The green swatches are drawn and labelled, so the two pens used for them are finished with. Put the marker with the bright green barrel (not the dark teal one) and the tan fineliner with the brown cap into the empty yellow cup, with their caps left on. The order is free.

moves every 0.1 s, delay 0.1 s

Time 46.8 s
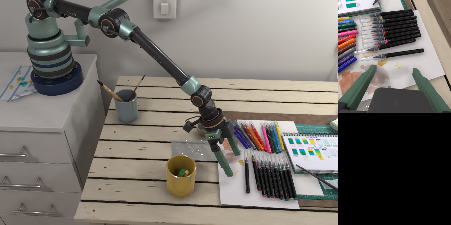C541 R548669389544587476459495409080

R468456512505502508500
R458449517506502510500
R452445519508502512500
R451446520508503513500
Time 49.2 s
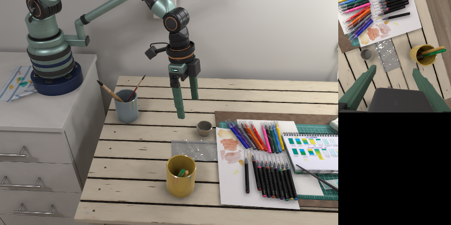C541 R513626403515599491454499411080

hold
hold
hold
hold
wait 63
done
